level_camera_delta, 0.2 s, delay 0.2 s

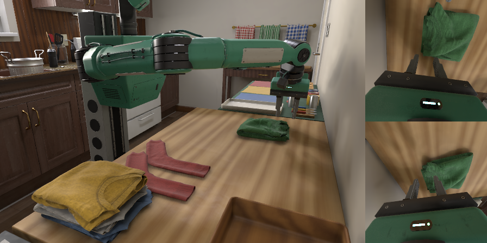R 350 247 819, 8 98 19, -90 -1 44, 40. L 407 249 949, -10 98 -19, -91 -1 42, 40. Base. Camera 352, 0 32 95, 100 1 0

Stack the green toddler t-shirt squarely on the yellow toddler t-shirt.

R495494502500500498500 L495495502500500499500 B500500500
